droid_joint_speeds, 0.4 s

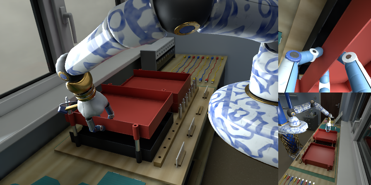R joints -59 71 -57 83 40 59 90, 549 143 120, 1 -37 -93, 1 -93 37, 0, tips 0 -12 145, 5 2 145, -4 2 145. Torso joints 583. Base. Camera 152 642 519, 41 -81 -42, -90 -42 -8

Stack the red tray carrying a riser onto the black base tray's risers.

[0.01, -0.02, 0.02, 0.02, 0.02, -0.02, -0.03, 0.99, 0.000, -0.051, 0.041, 0.066, 0.039, 0.070, -0.069, 0.039, 0.073, 0.000, 0.000, 0.000, 0.000]
